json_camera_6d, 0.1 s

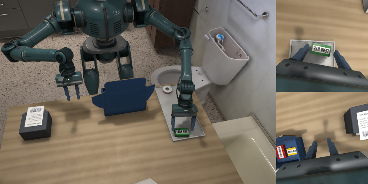R -310 25 996, 4 87 49, -98 14 -17, 34. L 219 177 1018, -1 94 34, -100 0 -5, 84. Base. Camera 924, 4 -65 -75
{"right": {"position": [-0.310, 0.025, 0.996], "rotation": [0.213, 0.467, -0.858, -0.976, 0.139, -0.167], "gripper": 0.034}, "left": {"position": [0.219, 0.177, 1.018], "rotation": [0.044, 0.337, -0.940, -0.999, 0.002, -0.046], "gripper": 0.084}, "base": [0.000, 0.000, 0.000]}

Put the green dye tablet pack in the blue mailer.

{"right": {"position": [-0.310, 0.025, 0.996], "rotation": [0.213, 0.466, -0.858, -0.976, 0.139, -0.167], "gripper": 0.034}, "left": {"position": [0.218, 0.189, 1.026], "rotation": [0.044, 0.337, -0.940, -0.999, 0.002, -0.046], "gripper": 0.079}, "base": [0.000, 0.000, 0.000]}
